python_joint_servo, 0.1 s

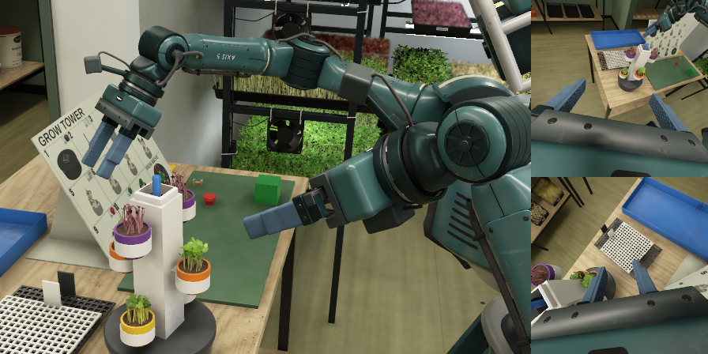R joints 103 30 -89 69 -85 66 5, 659 -123 304, 47 33 -81, 58 -82 0, 44. L joints 58 74 -4 122 -73 85 9, 384 271 439, 63 -54 -56, -66 -75 0, 110. Torso joints 394. Base. Camera 447 863 737, -5 -91 -41, -100 3 4
right.servo_j([1.796, 0.518, -1.546, 1.196, -1.487, 1.151, 0.087])
right.gripper.move(0.044)
left.servo_j([1.010, 1.291, -0.062, 2.137, -1.273, 1.483, 0.157])
left.gripper.move(0.110)
torso.move(0.394)
base.move(0.000, 0.000, 0.000)

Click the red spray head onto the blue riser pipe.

right.servo_j([1.778, 0.692, -1.574, 1.398, -1.565, 1.098, 0.217])
left.servo_j([1.012, 1.291, -0.063, 2.137, -1.274, 1.484, 0.158])
